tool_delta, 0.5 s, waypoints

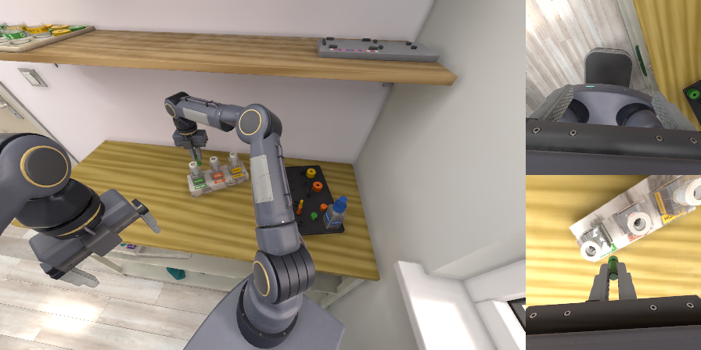R -266 526 579, 0 100 -1, 100 0 -3, 11. L -257 361 137, 0 100 0, 59 0 81, 110. Base. Head -54 47. Camera 730, 0 74 68, 100 0 0

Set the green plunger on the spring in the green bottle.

R516464497500501500497 L500500500 B500500500 E501500
